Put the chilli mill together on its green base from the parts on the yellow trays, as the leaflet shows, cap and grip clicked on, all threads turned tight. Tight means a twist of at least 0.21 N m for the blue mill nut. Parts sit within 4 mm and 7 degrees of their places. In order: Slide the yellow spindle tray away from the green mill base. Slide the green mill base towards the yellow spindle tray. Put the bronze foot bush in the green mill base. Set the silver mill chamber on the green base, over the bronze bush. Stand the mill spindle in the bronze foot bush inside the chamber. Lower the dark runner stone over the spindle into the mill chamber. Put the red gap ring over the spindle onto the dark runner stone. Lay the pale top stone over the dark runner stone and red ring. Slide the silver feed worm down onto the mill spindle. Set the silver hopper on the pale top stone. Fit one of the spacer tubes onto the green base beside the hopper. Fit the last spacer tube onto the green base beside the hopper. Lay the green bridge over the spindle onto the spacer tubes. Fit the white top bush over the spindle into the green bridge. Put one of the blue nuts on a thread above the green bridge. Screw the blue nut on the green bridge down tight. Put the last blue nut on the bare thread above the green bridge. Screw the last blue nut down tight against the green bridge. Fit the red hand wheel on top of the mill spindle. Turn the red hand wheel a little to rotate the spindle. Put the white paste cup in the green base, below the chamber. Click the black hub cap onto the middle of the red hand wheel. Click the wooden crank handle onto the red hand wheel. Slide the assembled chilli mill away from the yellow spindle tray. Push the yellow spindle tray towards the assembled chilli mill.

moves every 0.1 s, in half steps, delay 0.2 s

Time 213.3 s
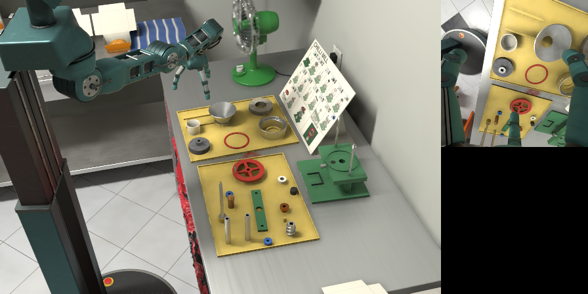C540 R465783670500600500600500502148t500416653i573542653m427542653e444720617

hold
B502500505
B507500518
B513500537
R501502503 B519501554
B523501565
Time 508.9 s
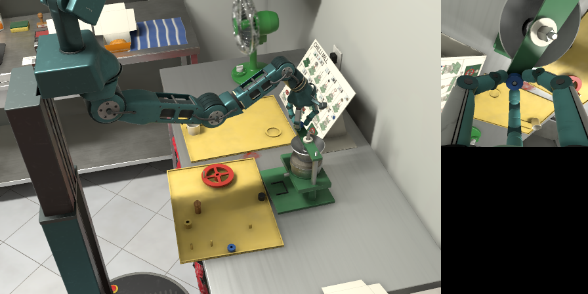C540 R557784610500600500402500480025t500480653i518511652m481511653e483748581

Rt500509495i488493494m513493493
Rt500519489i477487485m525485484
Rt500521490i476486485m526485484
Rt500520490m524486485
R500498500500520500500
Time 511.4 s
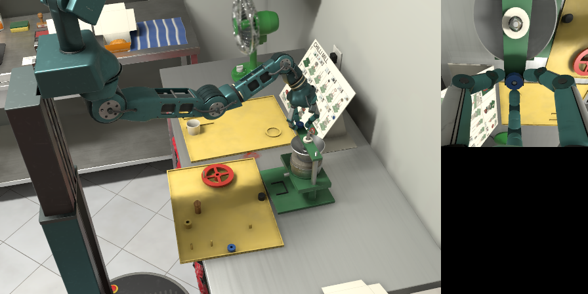C540 R557784610500600500400500507034t500474653i521512652m478513652e482746584

R500500500500478500500
hold
R500500500t500504500i497498500m503498500
Rt500505500m504498500
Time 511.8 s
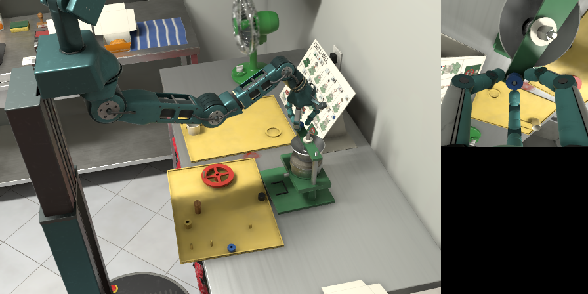C540 R557784610500600500402500480035t500474652i522513652m478513652e482748581

Rt500505500
Rt500505500i496498500m504498500
Rt500505500m504498500
Rt500501500i497498500m500500501
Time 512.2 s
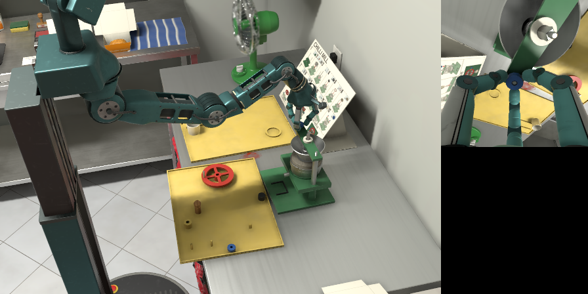C540 R557784610500600500402500481026t500480653i519511652m481511652e483748581

Rt500507497i492495497m509495496
Rt500518491i479488488m522487487
Rt500525486i472484480m529483479
Rt500520489i477487485m524486484
R500500500500512500500t500520489
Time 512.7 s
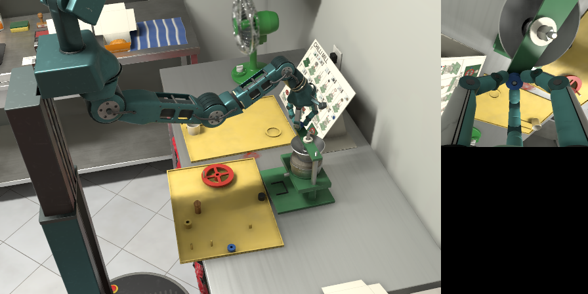C540 R557784610500600500402500481021t500482652i516509652m484509652e483748581

R500500500500552500500m523487485
R500500500500588500500
R500500500500598500500t500521488i477487485
R500498500500592500500t500524487i474485482m527484481
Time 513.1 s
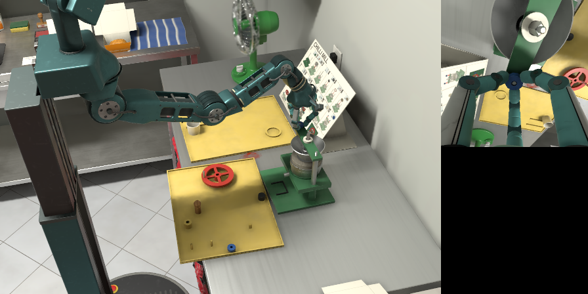C540 R557785610500600500401500513020t500482652i516509651m484509652e482745584

R500498500499566498500t500526484i471483478m530482477
R500498500499532498500
Rm530482478
Rt500528483i470482477m531481476
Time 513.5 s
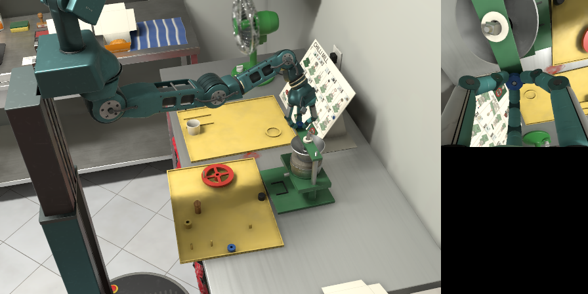C540 R557785610500600500417500556020t500482652i516509651m484509651e484733589

Ri470482477
Rt500527484i470482477m531481476
Ri470482477m531481476
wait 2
Rt500520489i478486485m523486485
Rt500506498i493496497m507496497
Rt500499500i501500500m499500500
R501498502t500499500
Rt500498499i501501499m499501499
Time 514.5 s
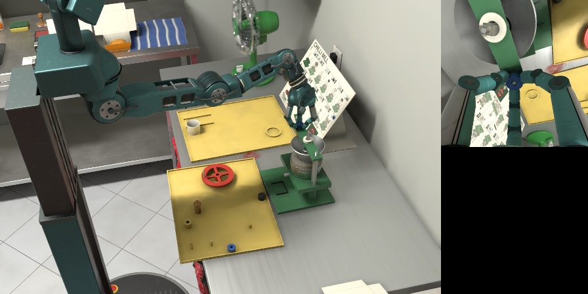C540 R557784610500600500417500556023t500481653i517510652m483510652e484733589

Rt500498499i501501499m499501499
R500500500t500496500i502501500m497502500
Rt500497500i502501500
R499500498501494502500
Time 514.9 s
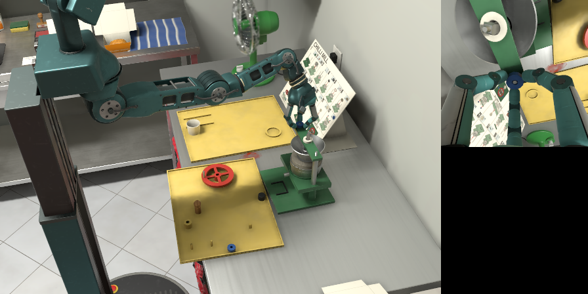C540 R557784610500600500418500557028t500478652i520511651m481511651e484732589

R499500498501466502500t500499500
R499502498500438500500m499501500
R499502498500418500500t500499501i501501501
R500500500500404500500m499501501
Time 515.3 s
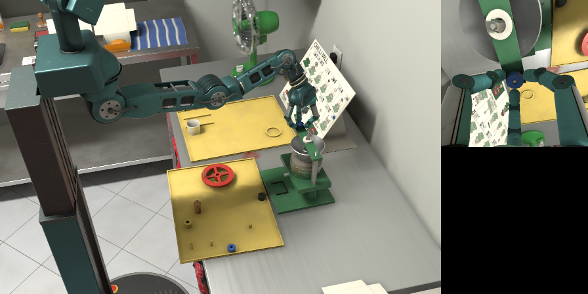C540 R557784610500600500407500537032t500476652i521512652m479512652e483740587

R502500499500408500500
R502500499499446498500
R502500499502482499500
hold
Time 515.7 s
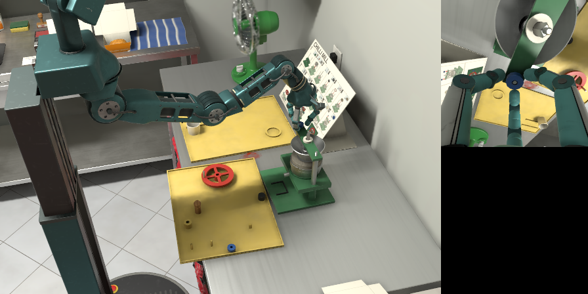C540 R557784610500600500402500481034t500475653i522513652m478513653e483747581

R499500498t500505500i496498500m504497500
R500498500500500500500t500506500m505497500
R500500500t500506500i496497500m505497500
R500500500t500506500i495497500m505497500
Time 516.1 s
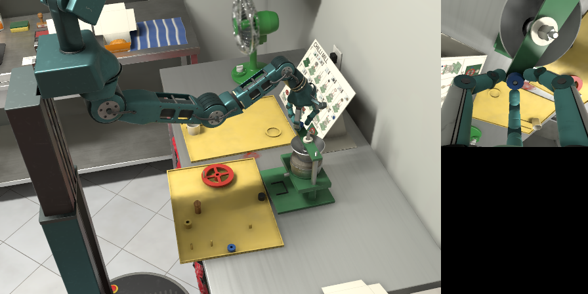C540 R557784610500600500402500481028t500479653i520511653m481511653e483748581

Rt500506500i499500500m501499500
Rt500509496i489494495m512493494
Rt500519489i476486485m525486484
Rt500527482i466480474m535480473
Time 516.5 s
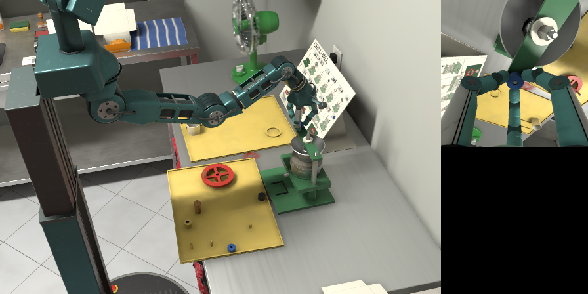C540 R557784610500600501402500481023t500482654i519511653m482510653e483748581

R499500498500516500500i466481474
R499498498500558500500t500527483
R500498500498590501500i468481475
R500498500498598501500i468482476
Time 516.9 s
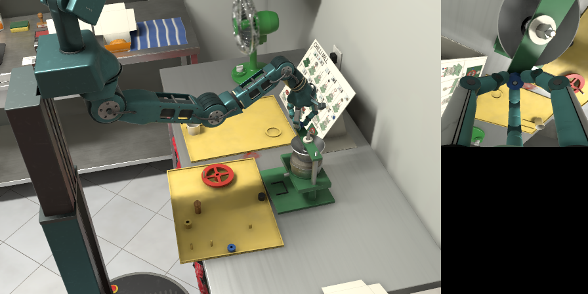C540 R557784610500600501400500497020t500483652i517510652m484509652e482747583

R498498501500590500500
R497498499499564498500
R497498499499530498500
hold
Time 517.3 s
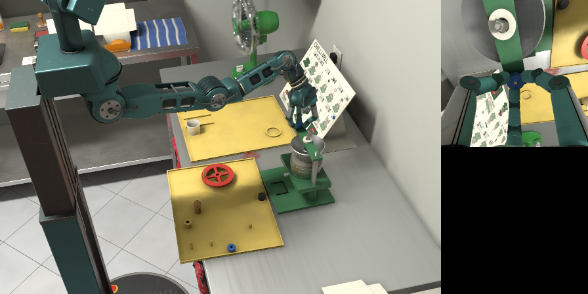C540 R558785610500600501416500554020t500483652i517510652m484509652e484733588

hold
Rt500523487i469482479m529484479
Rt500511495i485491492m514492492
Rt500499500i500500501m501500500
Ri501500500m499500500
Rt500499500i501501500m499501500
Rt500499499i501501499m499501499
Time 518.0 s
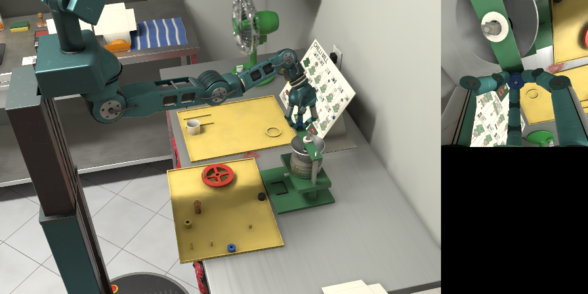C540 R558784610500600500418500557023t500482652i519511653m484509652e484732589

Rt500497499i503502499m498501499
Rt500494500i504502500m495503500
Rt500494500i502501500m495503500
Rt500496501m497502501
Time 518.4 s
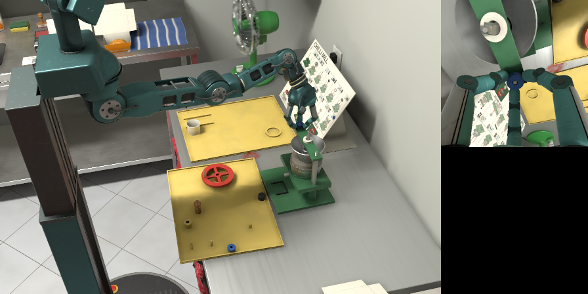C540 R557784610500600500418500557028t500479651i521512652m481511652e484732589

hold
R500500500500476500500
R500500500500444500500
R499500498500422500500
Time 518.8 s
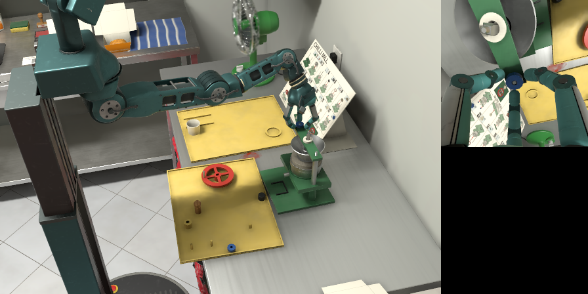C540 R557784610500600500417500556035t500474652i522513652m477513653e484734588

R502498499500406500500
R502500499500402500500
R502500499500434500500
R502500499502472499500
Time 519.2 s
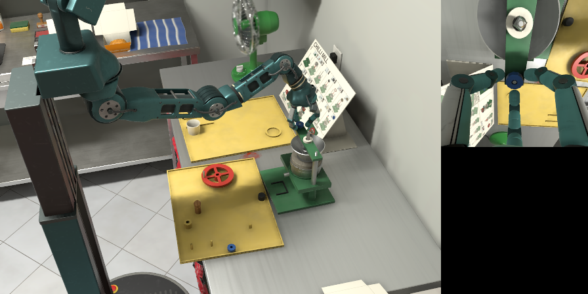C540 R557784610500600500400500501035t500474653i522513652m477513653e482747583

R500500500
Rt500503500i498499501m503498500
Rt500505500i496498501m505497500
Rt500505500i496498500
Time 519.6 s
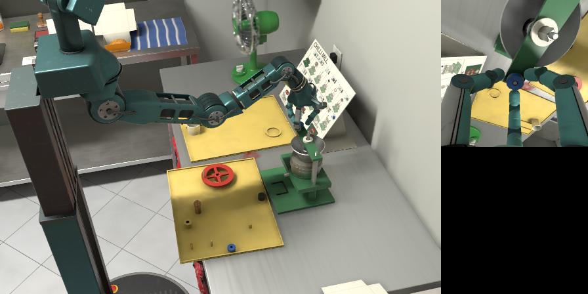C540 R557784610501600500402501480035t500474653i522513652m478513653e482748581

Rt500505500i495497500m505497500
Rt500505500i495497500m505497500
Rt500505500i498499500m501499500
Rt500505498i492496496m508495496
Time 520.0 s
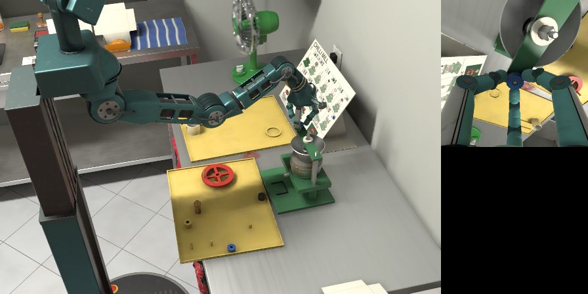C540 R557784610500600500402501480025t500480653i518511653m482510653e482748581

Rt500515492i479488487m522488487
Rt500525485i468482476m533481476
Rt500527483i466480473m535480473
R499498498498508501500
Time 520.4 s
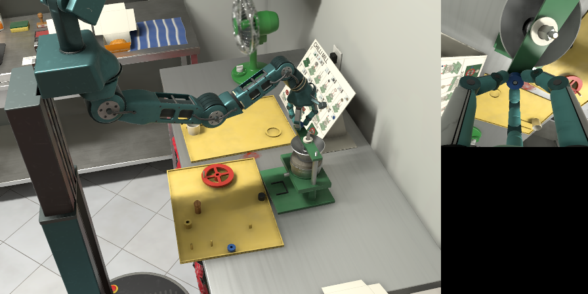C540 R557784610500600500402500480021t500482652i517510653m484509653e482748581

R499498498498544501500m533481474
R499498498501584502500t500525485
R499498498500598500500
R497498499499594498500
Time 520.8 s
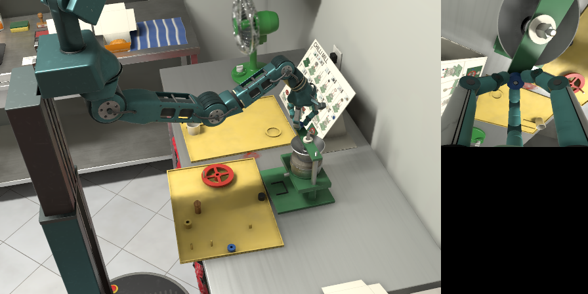C540 R558785610500600500400500500019t500483651i517510652m485509652e483745584

R496498498499574498500
R494498499499542498500
hold
R494498499500506500500
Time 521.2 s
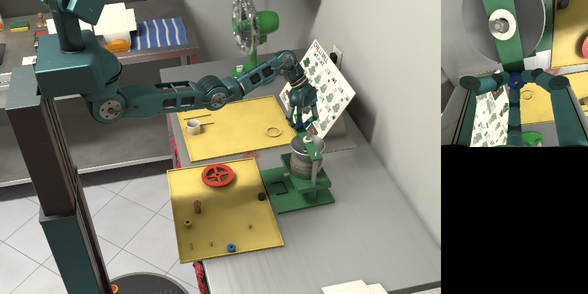C540 R558784610500600500416500554019t500484651i518510652m485509652e484733589

Rm532483475
Rm532483475
Rt500514493i479488488m520490489
Rt500501499i498499499m502499499
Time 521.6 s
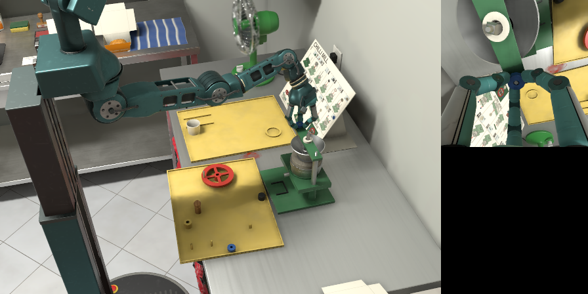C540 R558784610500600500417500556020t500483651i518510653m485509652e484732589

Rt500499500i501500500m499500500
Rt500499500i501500500m499501500
Rt500499500i501501500m499501500
Rt500499499i502501499m499501499
Rt500495499i504502499m494503499
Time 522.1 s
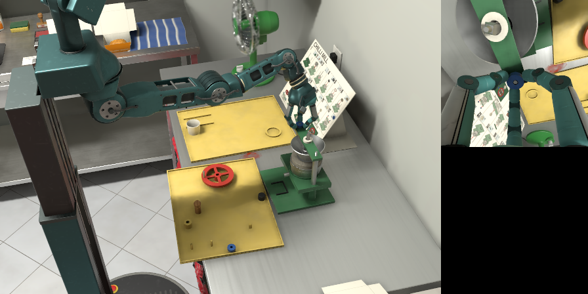C540 R557784610500600500417500556025t500480652i520511653m483510653e484732589

Rt500494500i503502500m494504500
Rt500494500
Rt500498501m498501501
hold
